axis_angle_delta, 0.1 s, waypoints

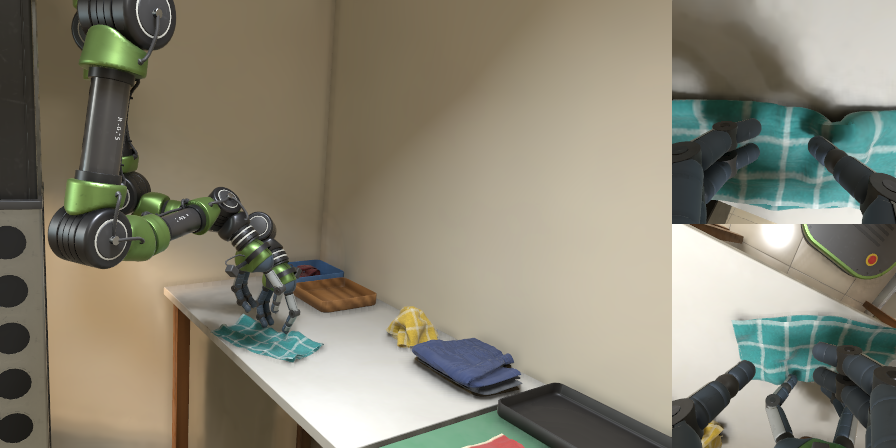R 376 -108 918, 21 3 -98, -61 78 -11, 48, tips 0 -33 145, 12 32 146, -12 32 147. L 444 -23 836, -1 2 -100, 50 -86 -3, 39, tips 0 29 146, 12 -27 147, -12 -28 147. Base. Camera -37 -1337 1376, 42 89 -20, 91 -42 6

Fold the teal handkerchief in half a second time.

right position: 0.0 0.0 0.0; gripper: 4.9; thumb: 0.0 0.0 0.0; index: 0.0 0.0 0.0; middle: 0.0 0.0 0.0
left position: 0.0 0.0 -1.4; gripper: 4.0; thumb: 0.0 0.0 0.0; index: 0.0 0.0 0.0; middle: 0.0 0.0 0.0
base: 0.0 0.0 0.0
